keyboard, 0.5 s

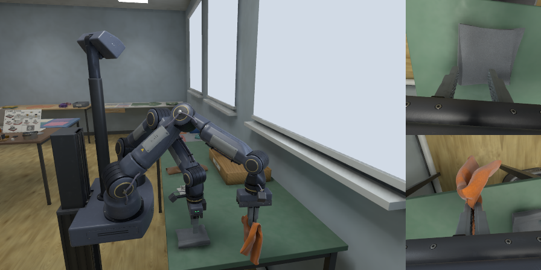R 172 508 755, -1 100 0, -99 -1 -12, 4. L -35 605 873, -2 100 6, -19 -6 98, 45. Base. Camera 688, 0 25 97, 100 0 0

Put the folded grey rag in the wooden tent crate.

R> d1 r1 s4 q3 x1 L> d1 f8 s14
